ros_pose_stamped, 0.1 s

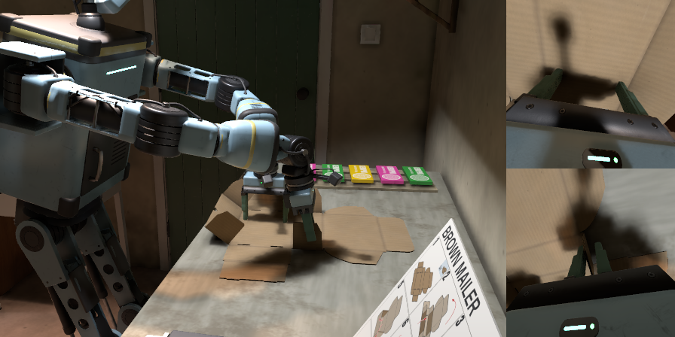R 644 -130 48, 22 1 -98, 5 -100 0, 18. L 503 28 15, 0 1 -100, -100 -2 0, 99. Base. Camera 741 -1236 556, -20 93 -30, 98 21 0
right_pose: {position: {x: 0.6439, y: -0.1299, z: 0.0480}, orientation: {x: -0.994, y: -0.023, z: -0.110, w: 0.004}}
right_gripper: {position: 0.0178}
left_pose: {position: {x: 0.5031, y: 0.0284, z: 0.0149}, orientation: {x: -0.715, y: 0.699, z: 0.003, w: 0.005}}
left_gripper: {position: 0.0991}
base: {forward: 0.0000, left: 0.0000, turn_left: 0.000}

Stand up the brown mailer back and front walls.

right_pose: {position: {x: 0.6447, y: -0.1295, z: 0.0473}, orientation: {x: -0.994, y: -0.023, z: -0.108, w: 0.003}}
right_gripper: {position: 0.0158}
left_pose: {position: {x: 0.5000, y: 0.0304, z: 0.0009}, orientation: {x: -0.712, y: 0.702, z: 0.001, w: 0.016}}
left_gripper: {position: 0.1001}
